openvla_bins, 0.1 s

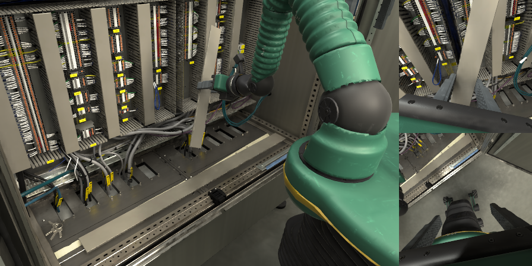R 439 -290 803, -4 85 53, 94 -15 30, 110. L 26 -158 1043, -55 -8 83, 82 15 56, 44. Base. Camera 812, 4 -84 -53

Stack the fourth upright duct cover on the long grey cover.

128 128 128 128 128 128 255 129 135 129 114 132 132 79 128 128 128
